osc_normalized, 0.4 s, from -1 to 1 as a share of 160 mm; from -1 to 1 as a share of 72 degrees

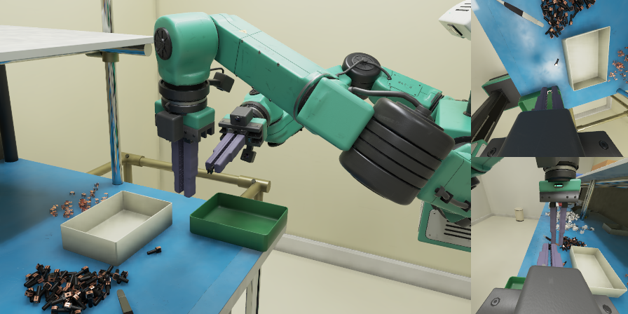R 453 264 142, 0 97 -26, 100 0 0, 4. L 475 328 123, 9 -16 -98, 98 -19 12, 8. Camera 157 877 398, 37 -87 -33, -91 -40 3

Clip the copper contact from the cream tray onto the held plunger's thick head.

[0.000, 0.000, 0.000, 0.000, 0.000, 0.000, 0.95, -0.089, -0.132, 0.112, -0.021, 0.006, -0.004, 0.86]
